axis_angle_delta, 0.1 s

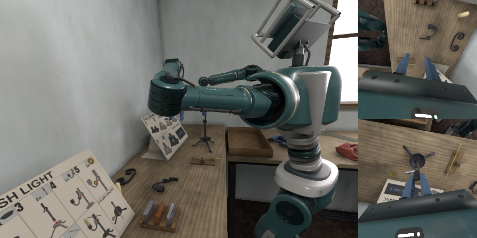R 553 -59 239, 0 -1 -100, -84 54 0, 16. L 363 327 323, 0 0 -100, 87 50 0, 40. Base. Camera -197 761 498, 76 -60 -25, -64 -77 -7

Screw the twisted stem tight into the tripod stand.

right position: 0.1 -0.1 -0.3; rotation: 0.00 0.00 -1.00 23.0; gripper: 0.0
left position: 0.1 0.0 0.0; rotation: 0.05 0.99 0.10 0.1
base: 0.0 0.0 0.0
